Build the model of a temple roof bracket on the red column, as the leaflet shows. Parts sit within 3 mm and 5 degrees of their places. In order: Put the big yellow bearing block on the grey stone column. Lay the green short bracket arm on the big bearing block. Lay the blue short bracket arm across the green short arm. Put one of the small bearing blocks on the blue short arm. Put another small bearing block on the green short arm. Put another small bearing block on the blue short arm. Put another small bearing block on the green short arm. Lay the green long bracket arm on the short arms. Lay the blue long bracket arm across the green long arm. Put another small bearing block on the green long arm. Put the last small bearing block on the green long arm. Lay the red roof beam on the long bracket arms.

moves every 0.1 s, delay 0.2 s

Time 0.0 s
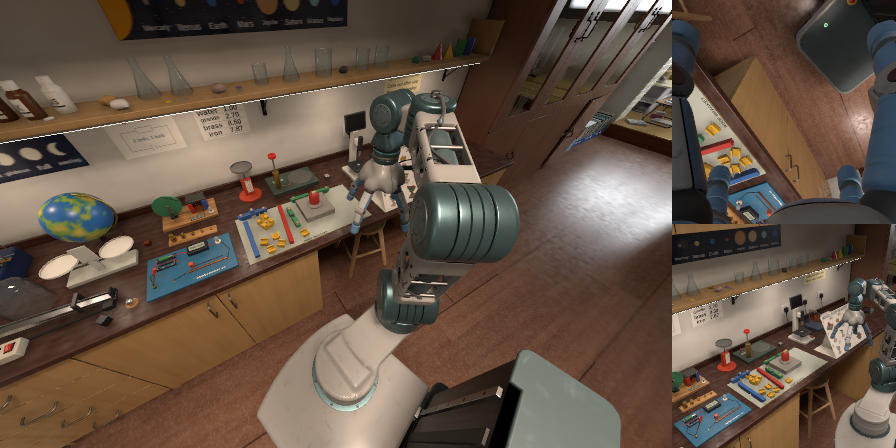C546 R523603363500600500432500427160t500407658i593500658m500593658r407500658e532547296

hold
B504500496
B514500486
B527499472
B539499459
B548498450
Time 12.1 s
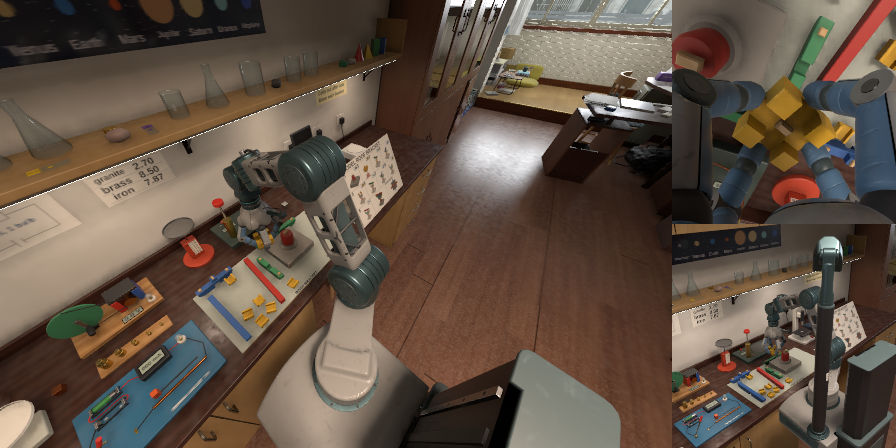C546 R434648379500600499419499442049t500466656i534500657m500534657r466500657e485554338

R524501533500484500500e508506514
R522505531501486500500e507507514
R514511521501491500500
R508515510500495500500
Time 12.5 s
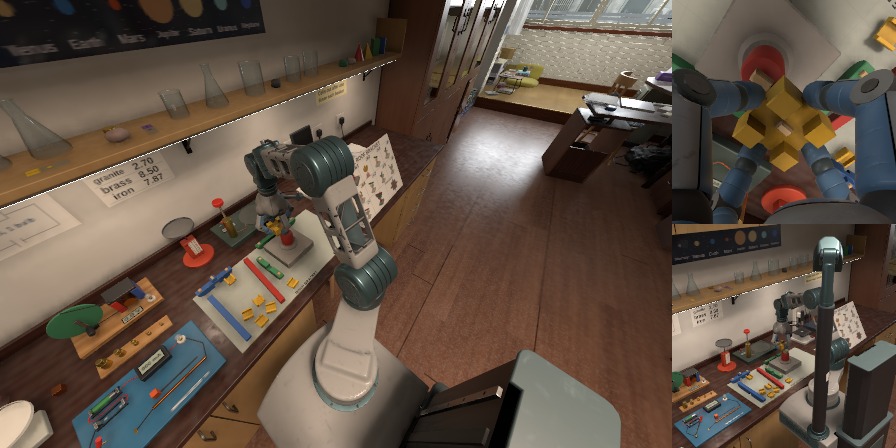C546 R444648393500600499435499424049t500466656i534500657m500534657r466500657e490557344

R502511503
hold
hold
hold
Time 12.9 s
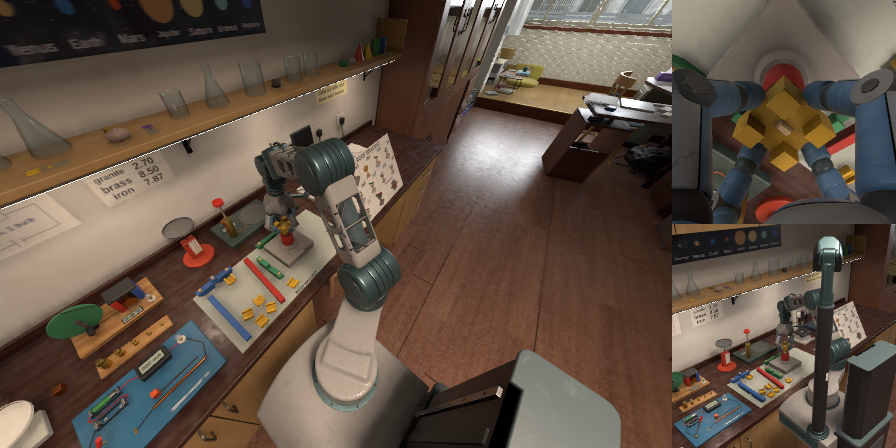C546 R446653396500600499439499421049t500466656i534500657m500534657r466500657e489559346

hold
R500500500
R500501500
R500503500
R500504499500500501500
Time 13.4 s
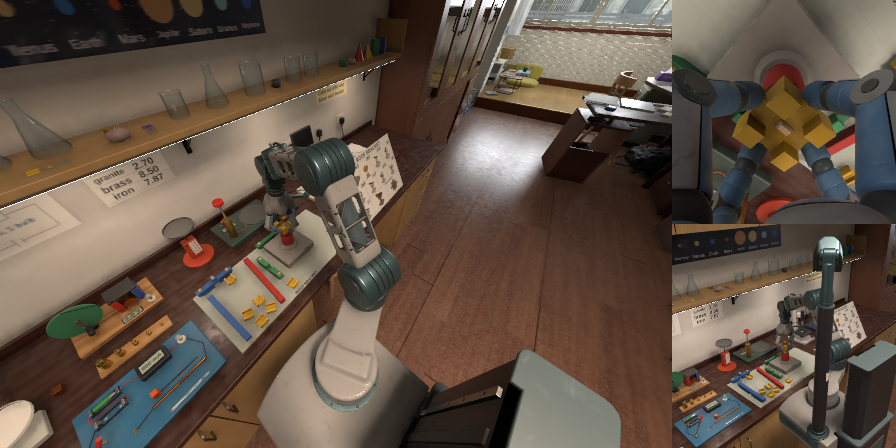C546 R446653396500600499439499421049t500466656i534500657m500534657r466500657e489559346

R500504499
R500504500
R500505500
R500505500
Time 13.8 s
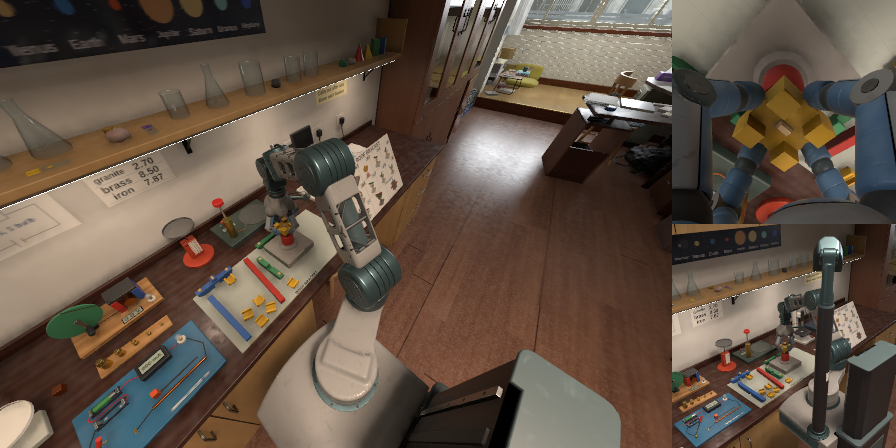C546 R446655396499600499439499421049t500466656i534500657m500534657r466500657e489559347

R500504500
R500504500
R500504500
R500503500
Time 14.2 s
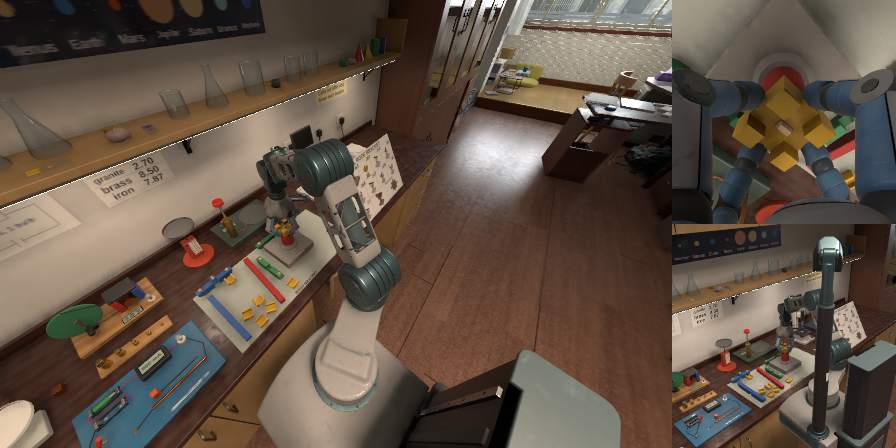C546 R446657396499600499439499421049t500466656i534500657m500534657r466500657e489560347

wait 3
Rt500513495i478500491m500478491r522500491
Rt500499500i500500499m500499500r501500500
R500499500t500498500i502500500m500502500r498500500
Rt500496500i504500500m500504500r496500500
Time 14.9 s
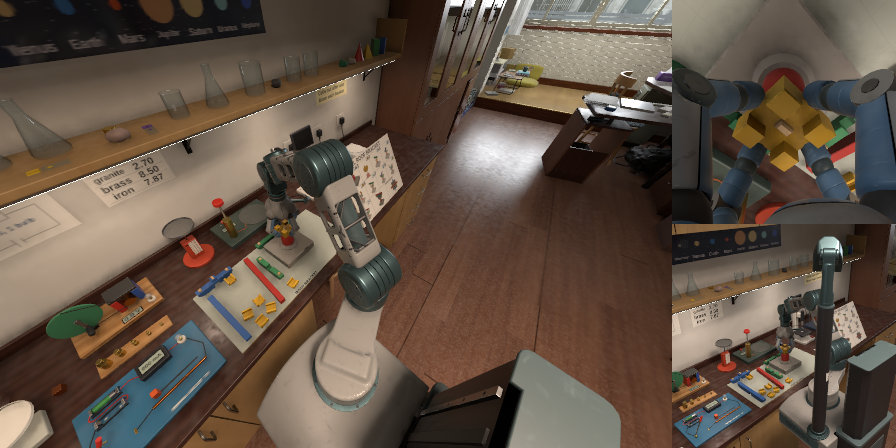C546 R446657396499600499439499421051t500465656i535500657m500535657r465500657e489560348

R500498500i503500500
R500496500m500502500
R500488500i502500500m500503500r497500500
R500479498t500499501i502500500r497500500
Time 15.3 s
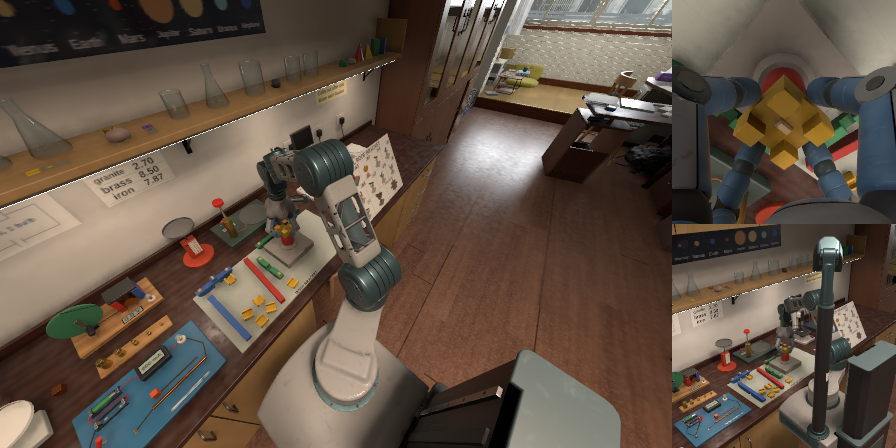C546 R446656396499600499439499421058t500461656i539500657m500538657r462500657e489559347

R498472491500503500500t500498501
R497472482500508500500m500501500
R495484471500513499500m500501500r499500500
R494498465500517499500t500504500i496500500m500495500r505500500
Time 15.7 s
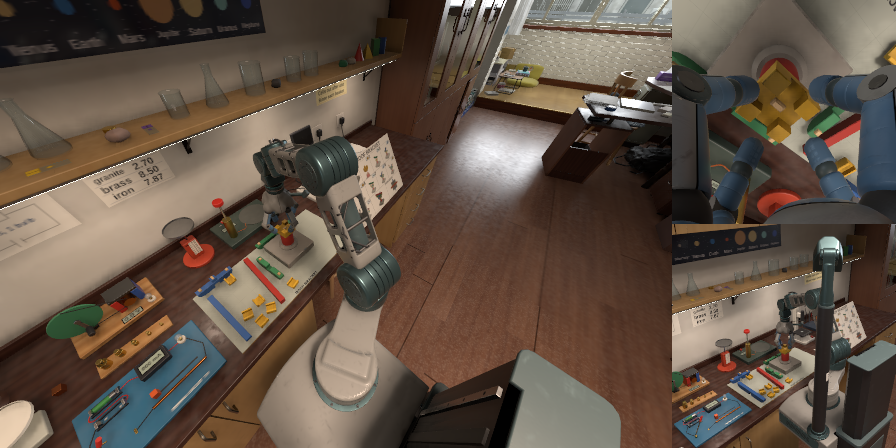C546 R445646392498600500434499425062t500459657i541500657m500541657r459500658e492555342

R493508464500519500500m500495500
R494512466499519500500t500505500i496500500r505500500
R495515469499519500500t500505500i496500500m500495500r505500500
R495518471499519499500i496500500
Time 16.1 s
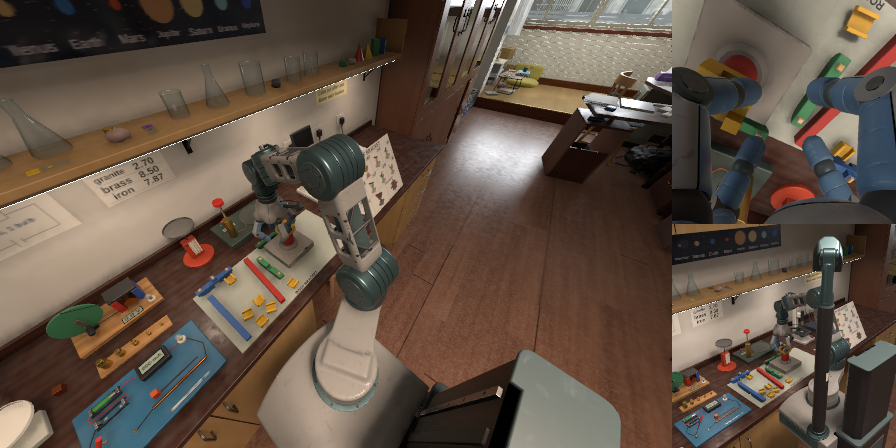C546 R443648377499600500416499445054t500463657i537500657m500536657r463500657e493552335

R496522473499519499500t500501500i499500500m500499500r502500500
R496527477500519500500t500505498i492500498m500491497r509500497
R497531482500517500500t500501500i498500500m500499500r501500500
R498533487500515500500t500504499i494500498m500494498r506500498
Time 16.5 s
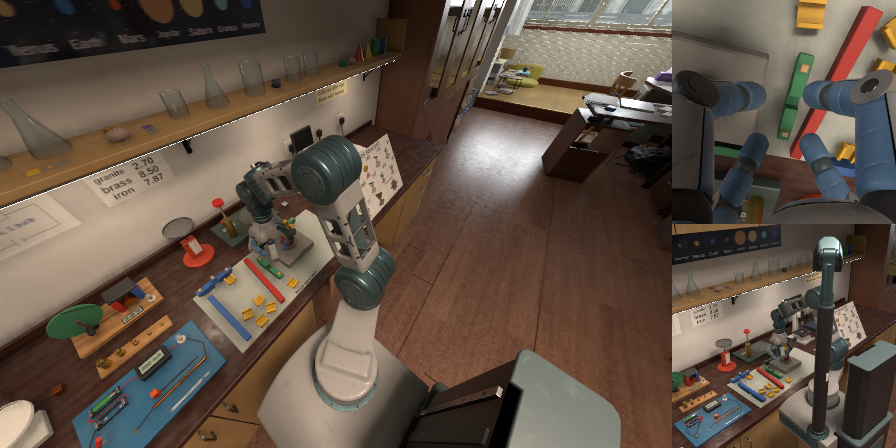C546 R441657366500600500404500471046t500467657i533500657m500532657r468500657e490552332

R499530493500510500500t500498501i502500501m500503501r497500501
R500524497499505500500m500503501
R500513499
R500504500
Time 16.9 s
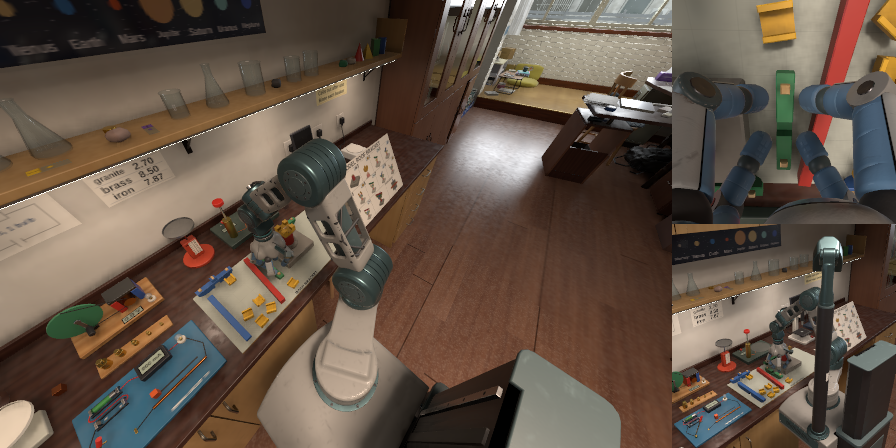C546 R440670362500600500401500487044t500468657i531500657m500531657r469500657e483555335

hold
hold
R500508500e499505502
R500517500
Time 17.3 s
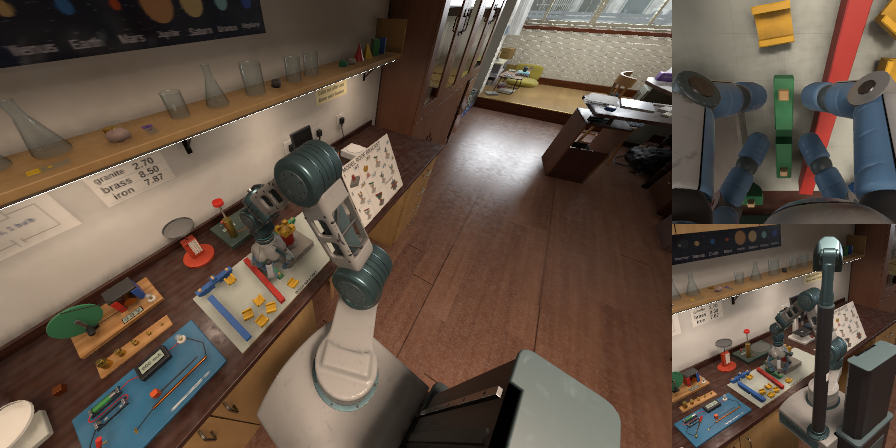C546 R440671362500600500401500487046t500467657i533500657m500532657r468500657e483555335

R500520500
R500519500t500504500i496500500m500496500r504500500
R500513500
R500507500t500504500i496500500m500496500r504500500
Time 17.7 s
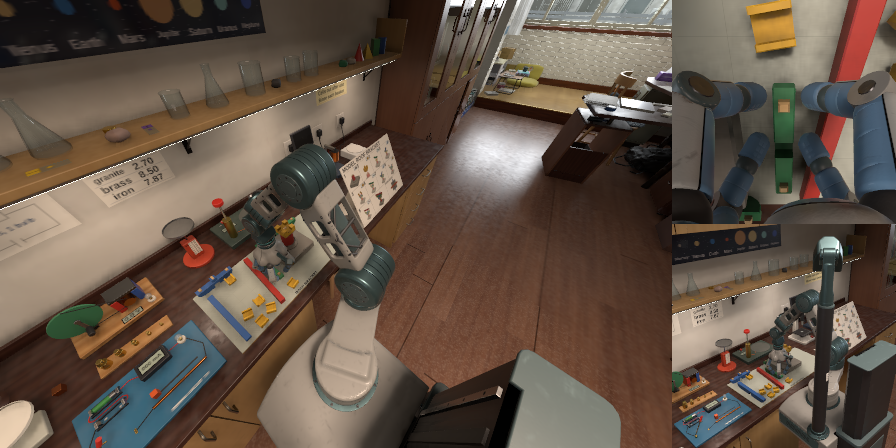C546 R440679362500600499401500487045t500468657i532500657m500532657r469500657e479559338

R500503500t500504500i496500500m500496500r504500500
Rt500504500i496500500m500496500r504500500
Rt500504500i496500500m500496500r504500500
Rt500502500i501500500m500499500r501500500
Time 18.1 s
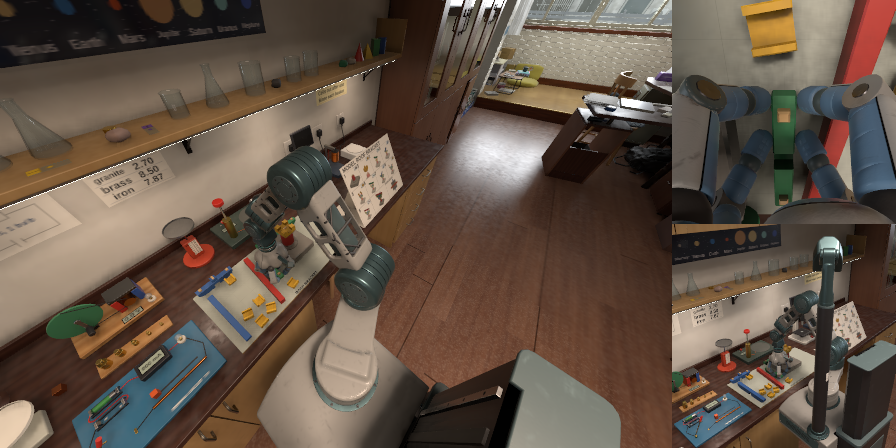C546 R440681362500600500401500487034t500474657i527500657m500527657r474500657e478560339

R500498500t500509496i486500494m500486494r514500494
R500490500t500518490i471500484m500471484r529500484
R500481499t500525485i461500475m500462475r538500475
R499474494500504500500r536500476
R498471488500509500500t500522487i464500476
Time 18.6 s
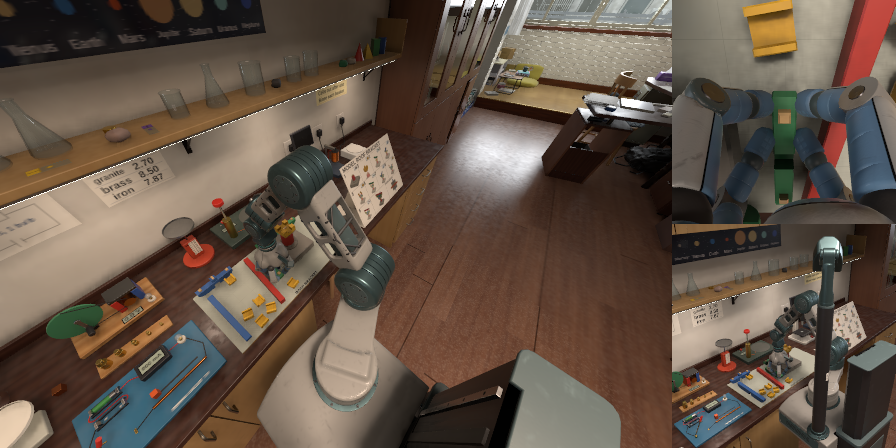C546 R440678362500600500401500487027t500478656i523500656m500523656r477500656e481558337

R496472484500513500500i465500477
R496475483500516500500t500522488
R497477486500518500500
R497478489499518500500
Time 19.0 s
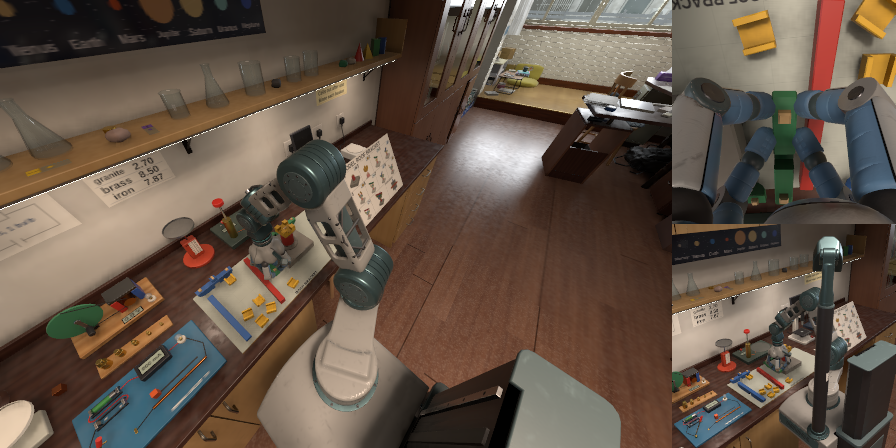C546 R439666356500600500400500502026t500478655i523500656m500523656r478500656e487552331

R497478493499518500500
R498478498500518499500
R499479503500518499500
R498480507500518500500
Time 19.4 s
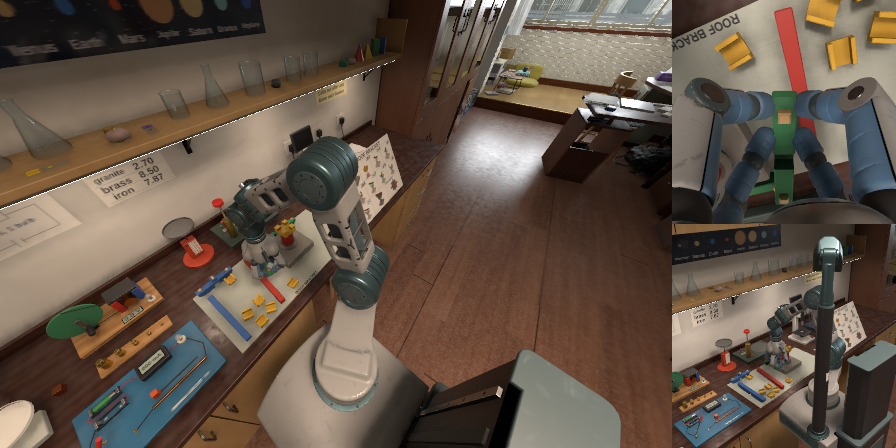C546 R438657352500600500404500529026t500478655i523500656m500523656r478500656e491549327

R499482511500518500500
R500484513500518500500
R500486516500518500500
R500488518500518500500
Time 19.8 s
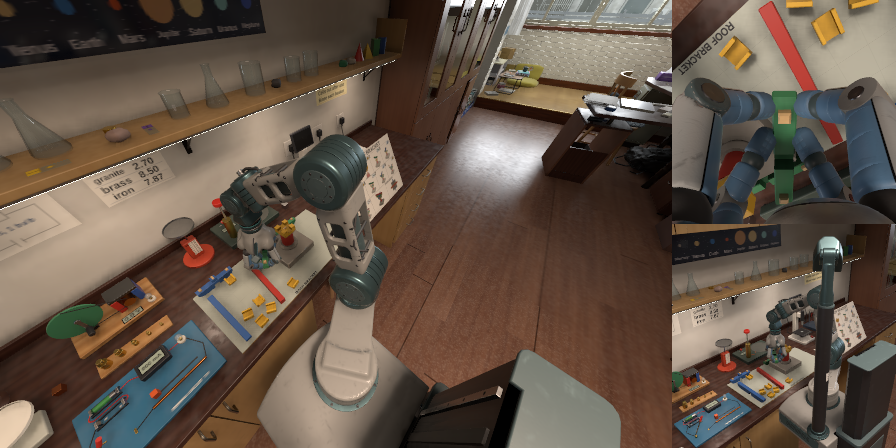C546 R437648356500600500416500554026t500478655i523500656m500523656r478500656e494548327

R501490518500518500500
R501491519500518500500
R501492520500518500500
R501493521500518500500
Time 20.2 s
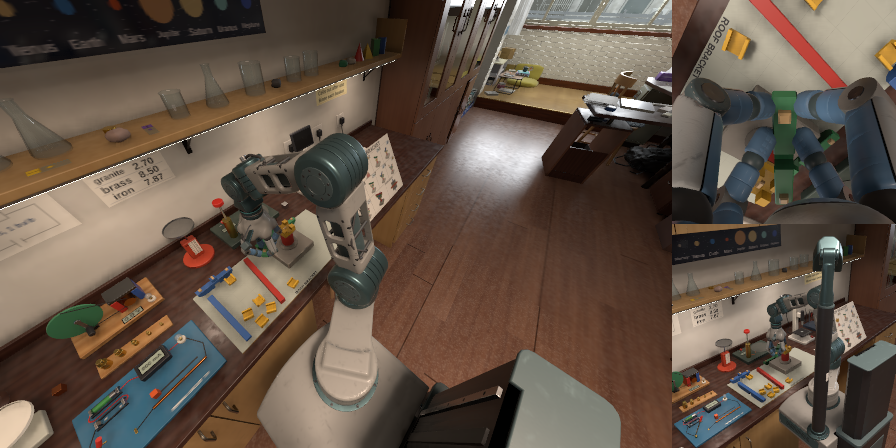C546 R438643363500600500434500575026t500478655i523500656m500523656r478500656e493549328

R501494523500518500500
R502495524500518500500e497504510
R502496525501518500500e497506512
R502497526501517500500e495505512
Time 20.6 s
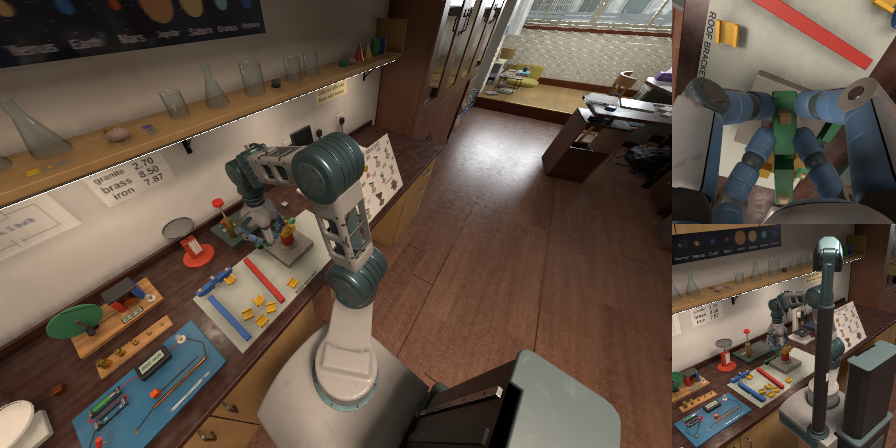C546 R438640373500600499457500590026t500478655i523500656m500523656r478500656e491550332

R502500527501516500500
R501505526500514500500
R501511516500509500500
R501516506501504500500
